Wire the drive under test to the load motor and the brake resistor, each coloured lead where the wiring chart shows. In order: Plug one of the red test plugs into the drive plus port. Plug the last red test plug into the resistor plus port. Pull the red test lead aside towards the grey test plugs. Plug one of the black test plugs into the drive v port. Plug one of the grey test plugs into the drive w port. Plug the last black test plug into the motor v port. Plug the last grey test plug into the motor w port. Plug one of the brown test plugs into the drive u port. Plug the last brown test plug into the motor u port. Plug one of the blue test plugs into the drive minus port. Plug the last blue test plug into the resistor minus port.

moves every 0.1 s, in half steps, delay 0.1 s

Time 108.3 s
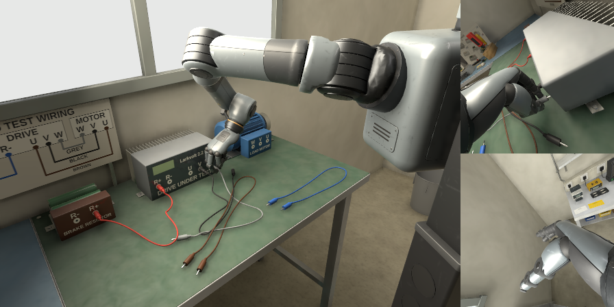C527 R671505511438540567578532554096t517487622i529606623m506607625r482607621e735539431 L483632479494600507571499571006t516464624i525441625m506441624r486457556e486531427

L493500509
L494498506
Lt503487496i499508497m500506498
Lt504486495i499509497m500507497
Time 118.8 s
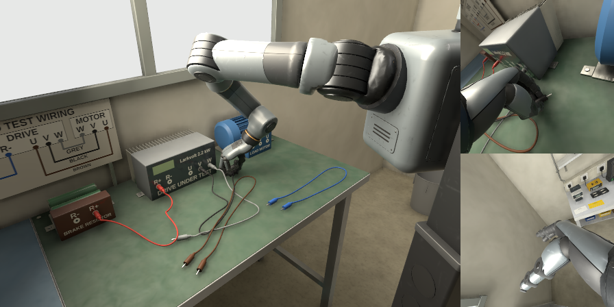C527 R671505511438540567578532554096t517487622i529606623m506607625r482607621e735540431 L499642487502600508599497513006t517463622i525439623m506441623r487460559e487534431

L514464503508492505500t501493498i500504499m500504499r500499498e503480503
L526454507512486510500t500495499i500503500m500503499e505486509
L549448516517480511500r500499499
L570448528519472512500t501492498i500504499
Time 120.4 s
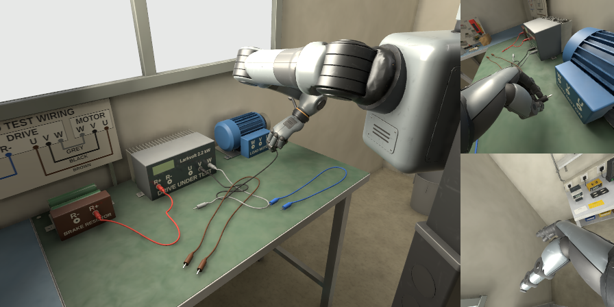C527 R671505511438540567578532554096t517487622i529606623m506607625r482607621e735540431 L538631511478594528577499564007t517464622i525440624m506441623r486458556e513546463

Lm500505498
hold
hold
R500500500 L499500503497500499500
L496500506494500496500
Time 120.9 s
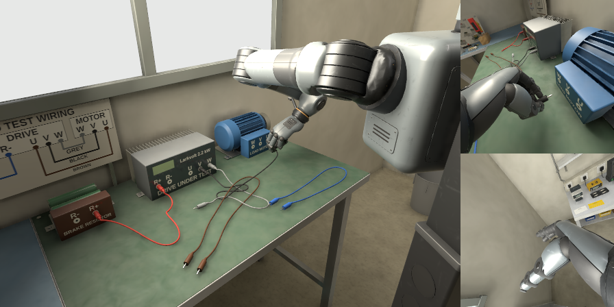C527 R671505511438540567578532554096t517487622i529606623m506607625r482607621e735540431 L538631511479594528577498564007t517464622i525440624m506441623r486458556e513546463

L493502509491498493500
L490506512490496489500
L488506515490498489500
L487504516490498489500
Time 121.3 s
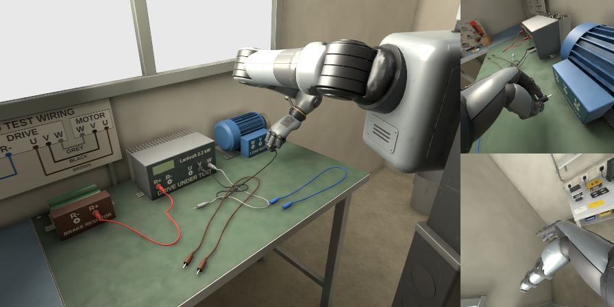C527 R671505511438540567578532554096t517487622i529606623m506607625r482607621e735540431 L536632514484596521576498565007t517464622i525440624m506441623r486458556e513547462

L485502518491498493500
L485502518492500495500
L487500516494500496500
L487498516
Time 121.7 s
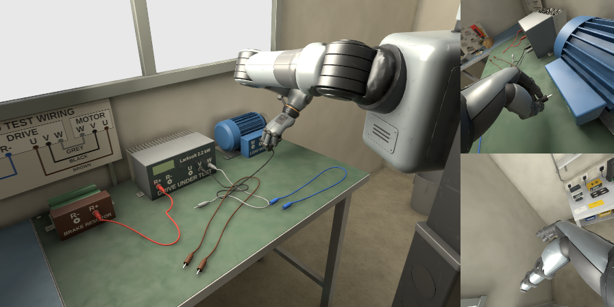C527 R671505511438540567578532553096t517487622i529606623m506607625r482607621e735540431 L533633517489598514575499566007t517464622i525440624m506441623r486458556e514548463

L488498515
L490500512
L493500509
Lt502491498i500504499m500505498
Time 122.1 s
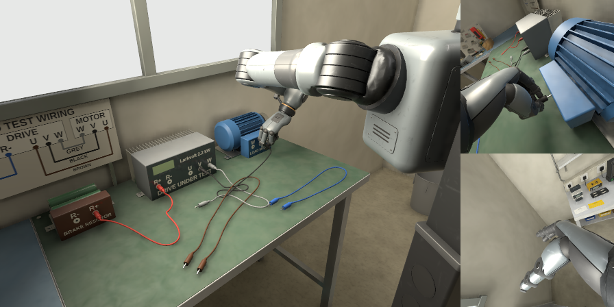C527 R671505511438540567578532554096t517487622i529606623m506607625r482607621e735540431 L531633519490599513575499566007t516464622i525440624m506441623r486458556e515548464

Lt502489497i500505499m500506497
L492500507t503488496m500507497
Li500506498
hold
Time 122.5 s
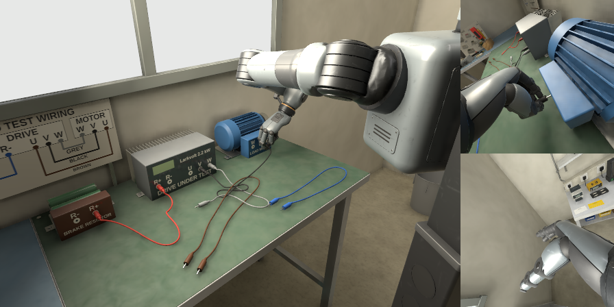C527 R671505511438540567578532554096t517487622i529606623m506607625r482607621e735540431 L531633519490599513575499566006t516463622i525441624m506441624r486458556e515548464

hold
hold
L496500506
L499500503
L501500497
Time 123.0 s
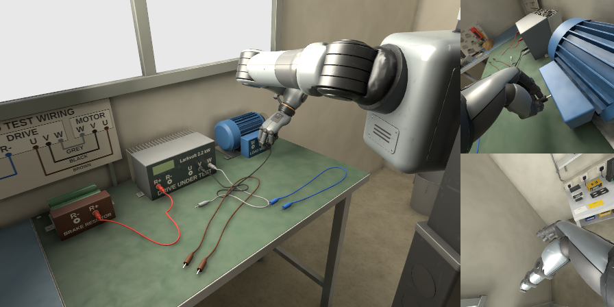C527 R671505511438540567578532554096t517487622i529606623m506607625r482607621e735540431 L532633519490599513575499566006t516463622i525441624m506441624r486458556e515548464

L504502492
L505502492500500500500t502491497i500504499m500506497
L504502494t502493498i500503499m500505498
L500500500
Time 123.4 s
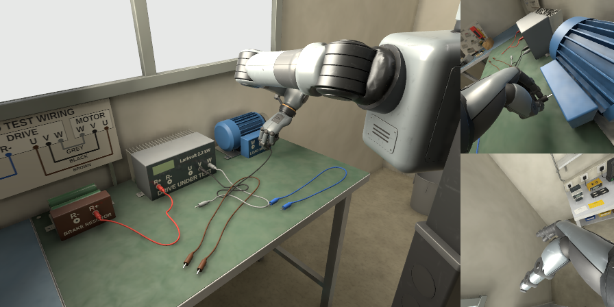C527 R671505511438540567578532554096t517487622i529606623m506607625r482607621e735540431 L532633518490599514575499566006t517464623i525440624m506442623r486458556e514548463

L495502504t501493498
L492502507m500504498
L491500510
L493498509
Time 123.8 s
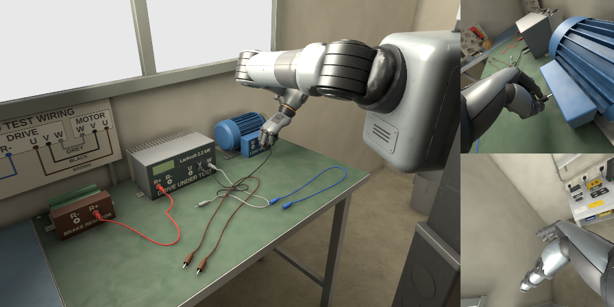C527 R671505511438540567578532554096t517487622i529606623m506607625r482607621e735540431 L531633519490599513575499566006t518464623i525440624m506442623r486458556e515548463

hold
L497500503t501490497i500504499m500505498
Lt501489497i500505499m500506498
Lt502487496i500506498m500507497
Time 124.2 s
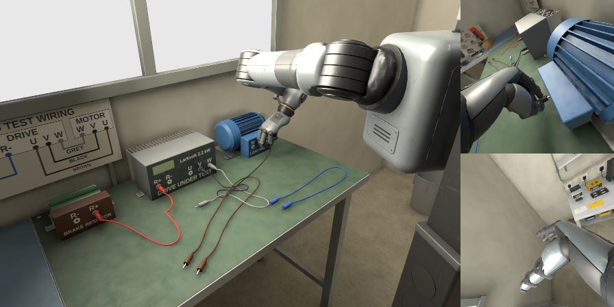C527 R671505511438540567578532554096t517487622i529606623m506607625r482607621e735540431 L531633520490599513575499566006t517464623i525441624m506442623r486458556e515548464

Lt502488496
hold
hold
L495500504t503482493i499509497m500510495
L494500506t503481492
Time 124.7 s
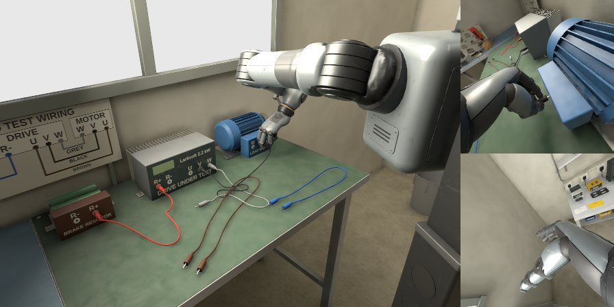C527 R671505511438540567578532554096t517487622i529606623m506607625r482607621e735540431 L531633520490599513575499566005t517463623i525441624m506442623r486458556e515548463

L493500509t503480492i499510497m500511495
L491500510
L491500510
L491500510
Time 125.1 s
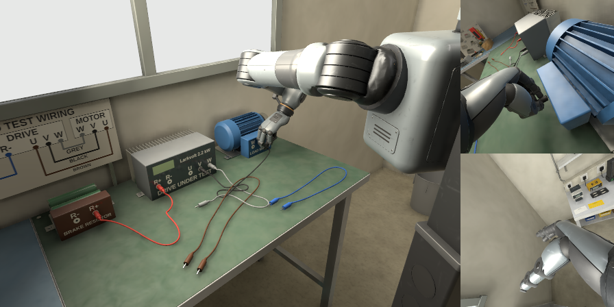C527 R672505511438540567578532554096t517487622i529606623m506607625r482607621e735540431 L530633520490599513575499566004t517463623i525441624m506442623r486458556e515548464

hold
hold
hold
L494502506t505474488i499513495m500514493
L496502506t504479491i499511496m500511494
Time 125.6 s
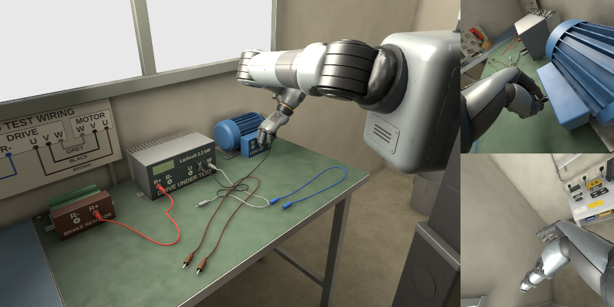C527 R672505511438540567578532554096t517487622i529606623m506607625r482607621e735540431 L530633521490599513575499566004t517462622i525442624m506442623r486458556e515548464

L497502503t501493498i500503499m500504498
L498504501t500501500i500499500m500499500
L500504500t500502500i500499500m500499500
Lt500502500i500498500m500498500
Lt500502500i500498500m500498500
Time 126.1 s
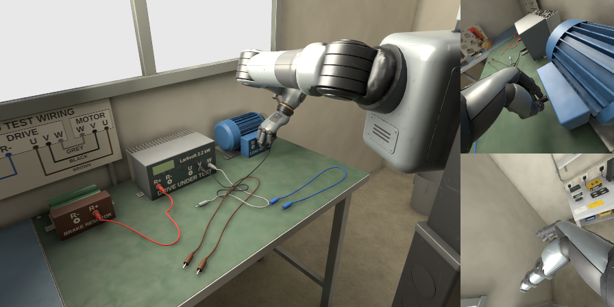C527 R671505511438540567578532554096t517487622i529606623m506607625r482607621e735540431 L530633520490599514575499566008t517465623i525440625m506441623r486458556e515548464

L500502500500498500500t500505500i500495500m500495500r500501502
L503500497499492498500t500507501m500494501r500501505
L506500494499484498500t500505501m500495501r500502508
L511502490497474499500m500498501
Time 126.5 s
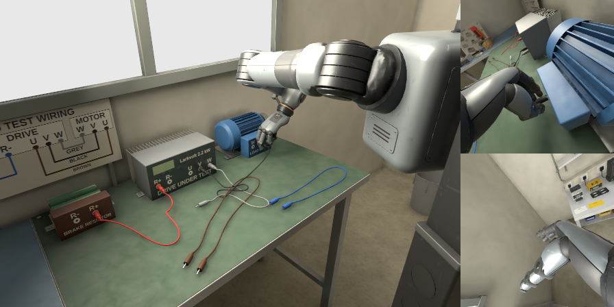C527 R671505511438540567578532554096t517487622i529606623m506607625r482607621e735540431 L531633520490599513572498569019t517470623i525435625m506435624r487459559e515549464

L514502486497466497500t500497500i500503500m500502500r500501506
L515500488499470496500t500494500i500505500m500504500
L509500490499478498500m500505500
L506502494498488501500t500495500i500505500m500504500
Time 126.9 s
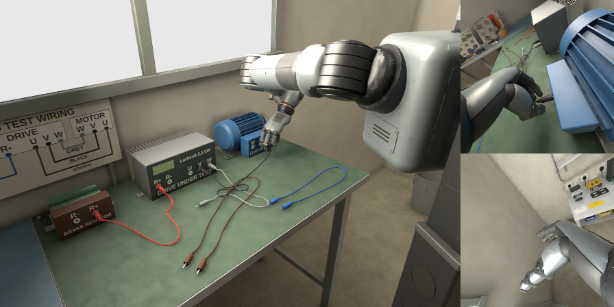C527 R671505511438540567578532553096t517487622i529606623m506607625r482607621e735540431 L533633518489599509554498584012t517467624i525439625m506438624r487460567e517551464

Lt500495500i500505500m500505500
Lt500495500i500505500m500505500
Lt501500500i499505500m500505500
Lt500501500i499505500m500506500
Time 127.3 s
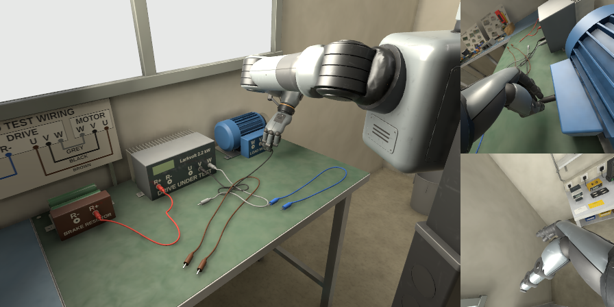C527 R671505511438540567578532554096t517487622i529606623m506607625r482607621e735540431 L534634517488599508553499585005t516464624i524443625m506441625r487460567e518552465

Li499506500m500506500
Li500501499m500507499
L501500502i500500499m500507499
L498500507t501496499i500502499m500503498
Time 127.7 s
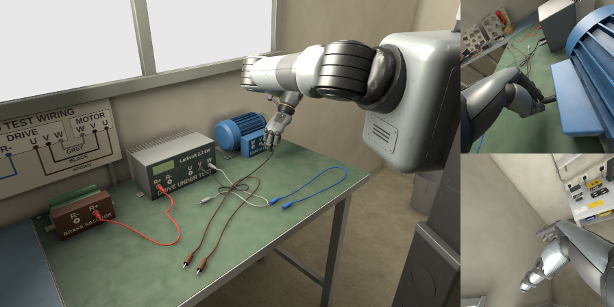C527 R671505511438540567578532554096t517487622i529606623m506607625r482607621e735540431 L533634517488599508553499585004t516467624i524446625m506447626r487460567e518552465

L495498510502500499500t502484495i499510498m500507496r500500499
L492498514t504472489i499516494m500513492r500500497
L487498517t505466484i498521491m500517490
L485500523502500499500i498522490r500500497
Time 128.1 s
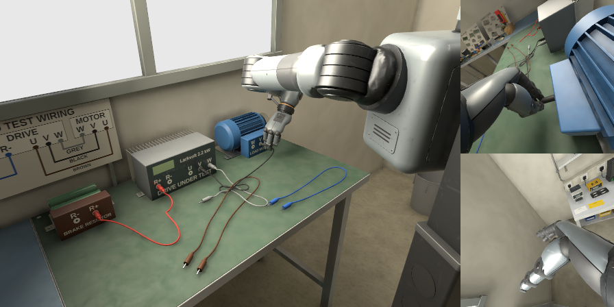C527 R672505511438540567578532554096t517487622i529606623m506607625r482607621e735540431 L533633518489599508553499585000t515462623i524445626m506448625r487460565e519552465

L484500525504500499500r500500497
L487500522506500494500r500500497
L487500522509500490500t507470485i498524490m500516491r500500497
L487500524513502489500r500500497
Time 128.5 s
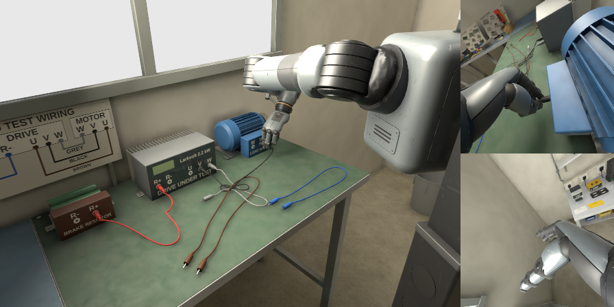C527 R672504510438540567578532554096t517487622i529606623m506607625r482607621e735540431 L532633519492599509552496585000t514459622i524444626m506449624r487460561e517552464

L487502524515502488500
L488502526r500499498
L491502527504502501500i498526489r500499498
R498504511 L491502529497502510500
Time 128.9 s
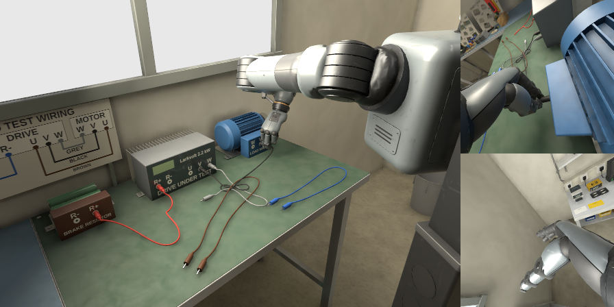C527 R671504510438539568578532554096t517487622i529606623m506607625r482607621e735540431 L532633519498599514551489585000t514459622i524443627m506448624r487459558e514552462

L491502529493502515500t507471485r500499499
L491500529495502515500
L489500528497502510500r500498499
hold
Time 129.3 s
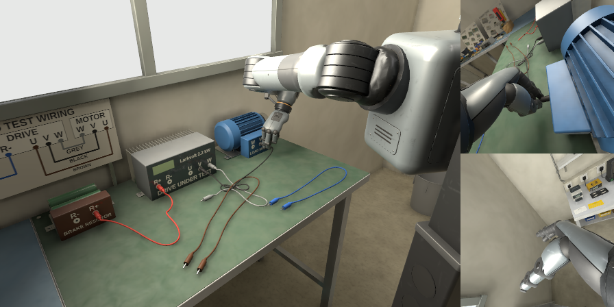C527 R672504510438539568578532554096t517487622i529606623m506607625r482607621e735540431 L532633520490599508552499585000t514458622i524442627m506448625r487458557e520553466

L488500526503502503500
hold
R496504512
hold
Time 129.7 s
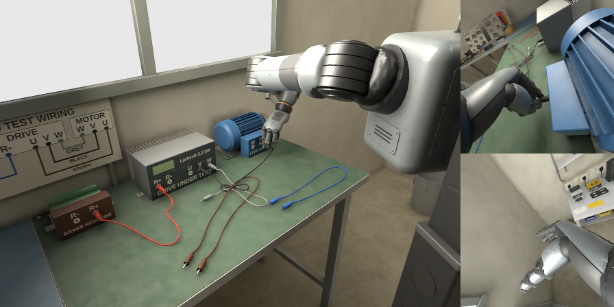C527 R672504510438539568578532554096t517487622i529606623m506607625r482607621e735540431 L532633520489599506552500586000t513458622i524442627m506449624r486457556e521553466

hold
L492500520
L495500515
L499502509
